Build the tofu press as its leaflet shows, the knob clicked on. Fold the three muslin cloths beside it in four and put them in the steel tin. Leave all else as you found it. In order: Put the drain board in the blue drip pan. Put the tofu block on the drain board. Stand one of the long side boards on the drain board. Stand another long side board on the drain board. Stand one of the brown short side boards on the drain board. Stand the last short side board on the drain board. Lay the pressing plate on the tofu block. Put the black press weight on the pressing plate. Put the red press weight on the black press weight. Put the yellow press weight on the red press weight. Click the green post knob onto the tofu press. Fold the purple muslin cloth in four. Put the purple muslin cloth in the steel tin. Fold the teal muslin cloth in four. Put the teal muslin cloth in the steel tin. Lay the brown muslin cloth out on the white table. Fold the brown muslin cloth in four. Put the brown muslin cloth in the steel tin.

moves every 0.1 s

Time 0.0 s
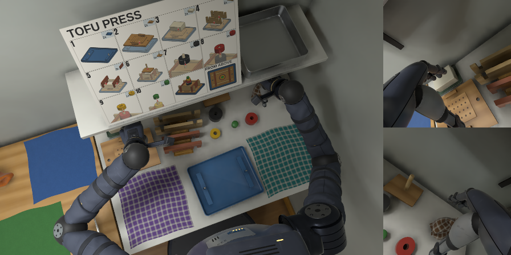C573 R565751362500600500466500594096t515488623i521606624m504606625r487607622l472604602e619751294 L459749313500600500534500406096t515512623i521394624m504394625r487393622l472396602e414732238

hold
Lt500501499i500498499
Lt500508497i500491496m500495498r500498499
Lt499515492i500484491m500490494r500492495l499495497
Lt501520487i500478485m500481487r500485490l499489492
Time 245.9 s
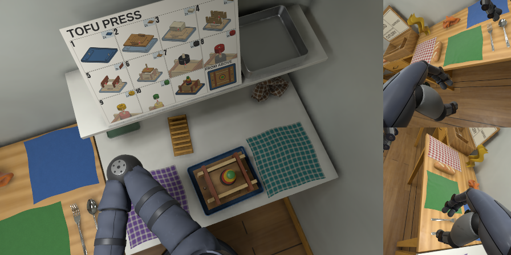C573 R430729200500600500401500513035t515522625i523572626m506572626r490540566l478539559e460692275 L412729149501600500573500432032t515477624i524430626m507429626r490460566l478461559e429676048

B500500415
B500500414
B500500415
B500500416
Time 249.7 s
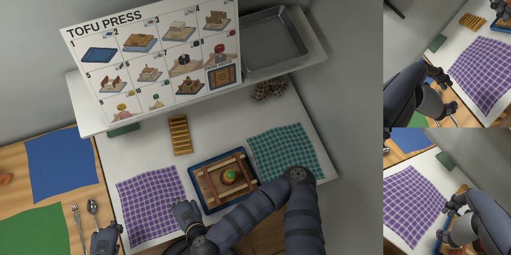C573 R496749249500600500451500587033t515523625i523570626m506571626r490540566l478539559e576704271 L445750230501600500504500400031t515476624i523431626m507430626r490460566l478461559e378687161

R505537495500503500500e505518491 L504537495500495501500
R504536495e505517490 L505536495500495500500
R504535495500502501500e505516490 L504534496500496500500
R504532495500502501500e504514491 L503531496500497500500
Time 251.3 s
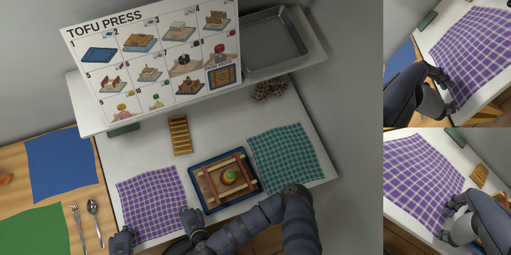C573 R500787244500600500458500591031t515524625i523570626m506570626r490540566l478539559e579720260 L448787226500600500517500401030t515476624i523431626m507430626r490460566l478461559e386708165

R500509500e499502499 L500509499
R500509500 L500509500
R500508500 L500508500
R500507499 L500507500
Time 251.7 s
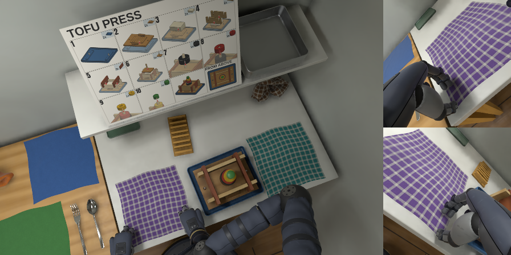C573 R500791244500600500458500591031t515524625i523570626m506570626r490540566l478539559e579722260 L448791226500600500517500401030t515476624i523431626m507430626r490460566l478461559e387710165

R500506499 L500506500
R500503500
Rm501500500 L500502499500499500500i501499500
Lm499500500
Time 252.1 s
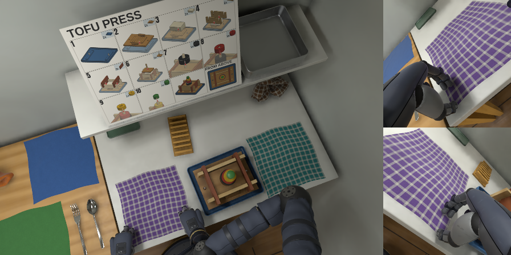C573 R500791244500600500458500591030t515524625i523570626m506570625r490540566l478539559e579722259 L448791226500600500518500402030t515476624i524431625m507430625r490460566l478461559e387711165

hold
Rt500502500i500499500m500499500 Lt500498500i500502500m500503500
Rt500507498i500497499m500497499r500500499 Lt501494499i500503499m500503499
Rt501511498i500495499m499495499r500500497l501501498 Lt501488497i499506498m500506498r500500497l501500498
Rt501513497i500494499m499495498 Lt501484496i499508498m500507497
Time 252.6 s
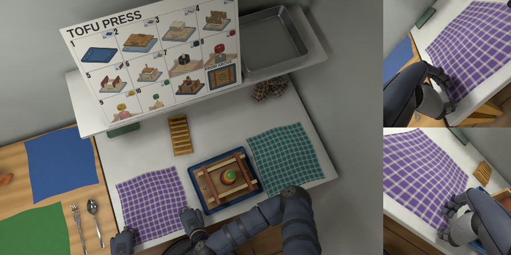C573 R500791244500600500458500591022t515530624i523567625m506567625r490540565l479539559e579722259 L448791226500600500518500402022t515470623i524434624m506434624r490460565l478461559e387711165

Rt501508498r500500497l501501497 Lt501489497i499506499r500500497l501500497
Rm500498500r500500497 Lt500495499m500503500r500500497
Rt500505499i500496500m500496500r500500497l500500498 Lt500496499i500503500m500503500l501500498
Ri500496499r500500497l500500498 Lt500497500i500503500r500500497l500500498
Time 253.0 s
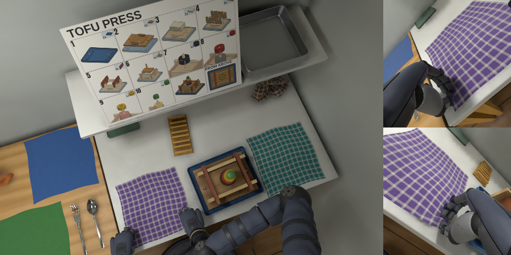C573 R500791244500600500458500591009t516538622i523563624m506563624r490540561l479540556e579722259 L448792226500600500518500402005t516460621i523440623m506440623r490460561l479461556e387711165

Rt500507498i499495499m500495499r500500497l500500498 Lt500499500m500502500r500500497l500500498
Rt501507498i499495499m500496499l500501498 Lt499510504i501495502m500496503r500500505l500500504
Rt500504499r500501498l500501498 Lt499504502i500498501m500499501r500500505l500500504
Rt500500501i500498500l500501498 Lt499509503i501497502m500498502r500500506l500500505
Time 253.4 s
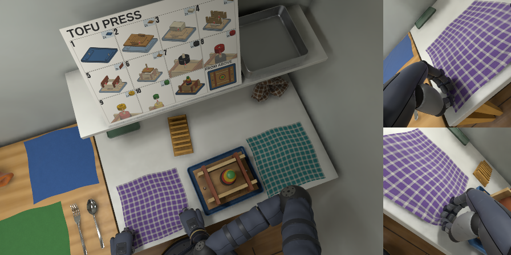C573 R500792244500600500458500591000t516544620i523558624m506558623r490540558l479541553e579722259 L448791226500600500518500402009t515464623i523440624m506439624r490460564l479461558e387711165

Rt500504499i500497499m500497499r499501498l500501498 Lt500499500i500499500m500501500r500499502l500500501
Rt501505498i500496499m500497499 Lt501493498i500503499m500504499r500499498l500500498
Rt501506498m500497499r499501499 Lt502485495i499506498m499507497r500500497l501500497
Ri499496499r500502499 Lr500500497
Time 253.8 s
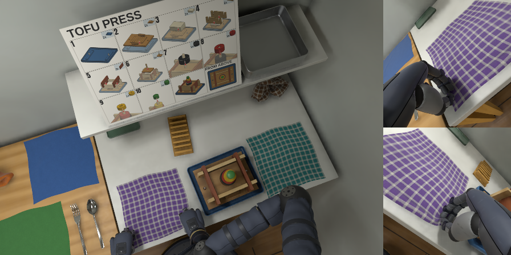C573 R500792244500600500458500591000t516545621i523557624m506556623r490541557l478542551e579722259 L448792226500600500518500402000t516458621i523442624m506443623r490459564l479461557e387711165

Ri499496499m500497500 Lr500500497l501499498
Rt500506498i499495499 Lt500496499m500502500r500500497l501500498
Rt500507498 Lt499510504i501498502m501497503r500500504l500501503
Ri499494498m500496498 Lt499507504i501499502m501499503l500501504
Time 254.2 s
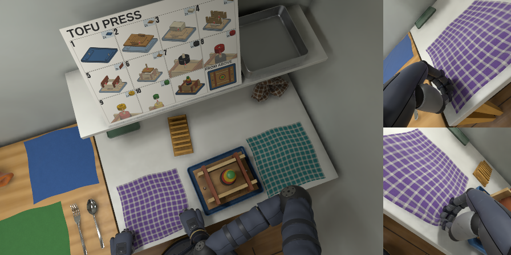C573 R500791244500600500458500591000t516544621i523557624m506555623r490543556l478542551e579722259 L448792226500600500518500402000t516455621i523444624m506445623r490460562l479461556e387711165

Rt501508497 Lt499505503i501500501m501501502
Ri499494498 Lt499499502i500502501m500503501
Lt500497501i500503501m500504501
Lt500496500i500504500m500504500
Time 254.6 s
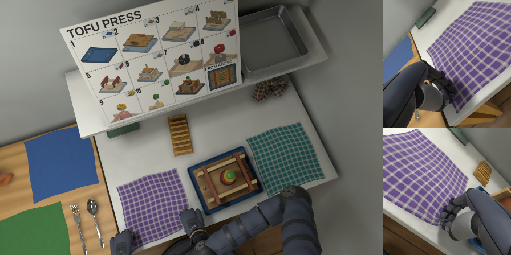C573 R500791244500600500458500591000t516545621i523557624m506555623r490543556l478542551e579722259 L448791226500600500518500402000t515460625i523445626m506447625r490460566l479461559e387711165

Lt500494500i500505500m500505500
L500501500i500505500m500505500
L499499500m500502500
L500497500t500508498i501492500m500487501
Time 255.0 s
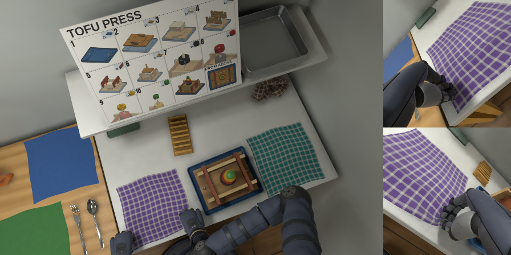C573 R500791244500600500458500591000t516545621i523557624m506555623r490543556l478542551e579722259 L448791226500600500518500402000t515458626i524450626m507451626r490460566l479461559e387711165

L500495499t500511499i501489501m500488498
L501496498501500500500t499506499i500495500m500494499
L502498496503500501500t500509499i499490499m500493499
L503500495503500501500t500510499i499489499m500490500e500501498
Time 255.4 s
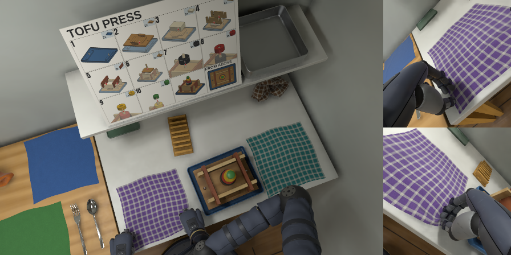C573 R500791244500600500458500591000t516545621i523557624m506555623r490543556l478542551e579722259 L449789225500600502518502402011t515467625i524441626m507440625r490460566l479461559e387711164

L502501495
L501502497t500506500
L501503498
L501503499
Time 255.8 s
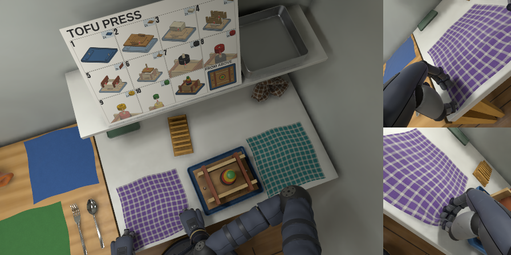C573 R500791244500600500458500591000t516545621i523557624m506555623r490543556l478542551e579722259 L449790224499600503518503402030t515476624i524431625m507431625r490460566l479461559e387711164

L500504500
L500504500
hold
L500503500
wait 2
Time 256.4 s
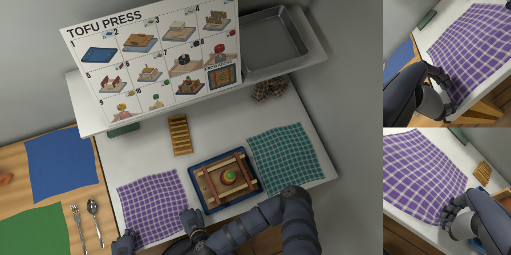C573 R500791244500600500458500591000t516545621i523557624m506555623r490543556l478542551e579722259 L450791223499600503518503402030t514476624i524430625m507431625r490460566l479461559e387711164

hold
Lt501495500i500502500m500502500r500500499
Lt502489498i499505499m499505499r500500497l500500498
Lt502483496i499508498m499508498
Lt502485496i499508498m500507498r500500497l501500497
Lt500496499i500503499m500503499r500500497l501499497
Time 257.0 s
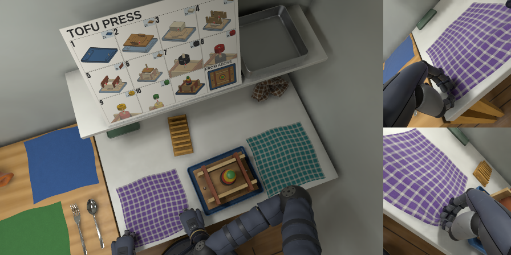C573 R500791244500600500458500591000t516545621i523557624m506555623r490543556l478542551e579722259 L449792224499600503518503402009t516461621i523438624m506438623r490460563l479461557e388712164

Lt499505502i501499501m500499501
Lt499508503r500500497l500500498
Lt500501501i500501501m500500501l500500498
Lt500498500m500502500r500500497l500500498
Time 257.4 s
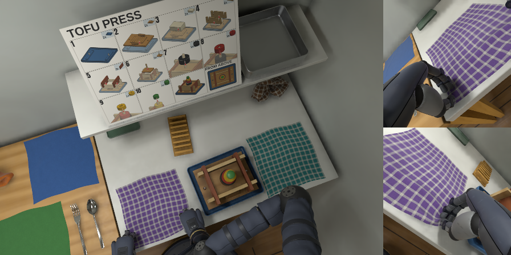C573 R500791244500600500458500591000t516545621i523557624m506555623r490543556l478542551e579722259 L449792223499600503518503402012t516464622i523438624m506437624r491460560l479460554e388712164

Lt501492498i499505499m500505499r500499498l500499498
Lt501491497i499506498m500506498
Lt501491497i500506498m500505498r499499499l500499499
Li500504499m500504499r499499498l500499499
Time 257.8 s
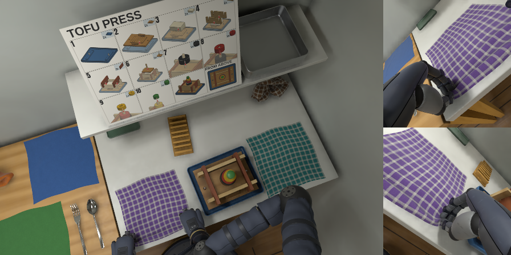C573 R500791244500600500458500591000t516545621i523557624m506555623r490543556l478542551e579722259 L449792223499600503518503402000t516457620i523443623m506443623r490459558l479459552e388712164

hold
Lt500495499r500499499l500499499
Lt500494498i499504499m500503499r500498499
Li499505499
Lt500494498
Lt500493498m500503499
Li499506499
R500499501 L499498501m500504499
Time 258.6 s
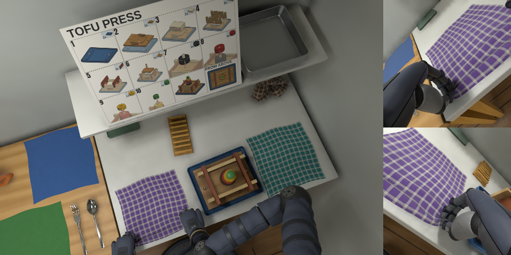C573 R500791244500600500458500591000t516545621i523557624m506555623r490543556l478542551e579722259 L449792223499600503518503402000t517457622i523443624m506444623r490457556l478458551e388712164

R499496503 L498495503t500492497
R498492505 L498493505499500500500t500491497i499507498m500504499
R498490505 L497491505m500504498
R497489507 L497489506498500500500
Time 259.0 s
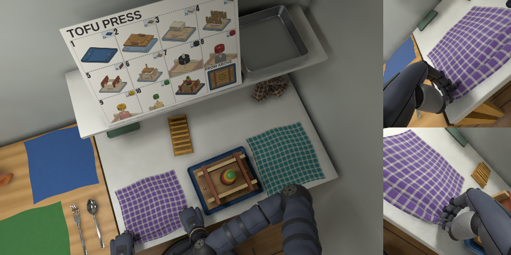C573 R499789245500600500458500591000t516545621i523557624m506555623r490543556l478542551e579721260 L449789225499600502518502402000t517457622i523443625m506446623r490457556l478458551e387710164

R496488508 L496487508t500490496i499508497m499505498
R496487510e498491507 L496487510499500499500
R495487512e498490508 L495488512
R494489513e499491507 L495489513499500500500
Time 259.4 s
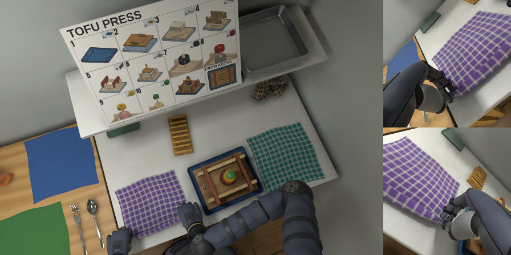C573 R497783250500600500458500591000t516545621i523557624m506555623r490543556l478542551e579717263 L447783229500600500518500402000t517457622i523443625m505447623r490457556l478458551e385707166

R494490513e499492506 L494489514500499500500t500490496
R495490514e499491506 L494489514500499500500
R495489514 L494490513500499500500
R494489513 L495490513
